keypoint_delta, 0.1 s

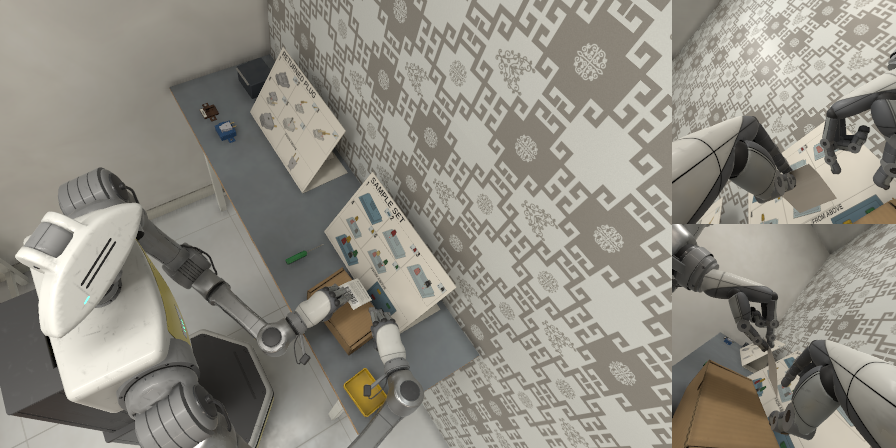R 208 1235 356, -14 74 65, -16 -67 73, 23, tips 14 24 134, 16 79 135, 6 47 80, -11 44 71. L 133 1183 406, 68 53 51, -42 85 -32, 0, tips 17 -40 134, 19 -51 134, 7 -48 68, -11 -47 60. Base. Camera 1386, 7 88 47, 100 -8 0

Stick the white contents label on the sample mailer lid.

R500500500499497503501503497t500500500i500499500m500500500r500500500 L500500500498504499502496501t497489496i501508497m500500500r500501500 B500500500
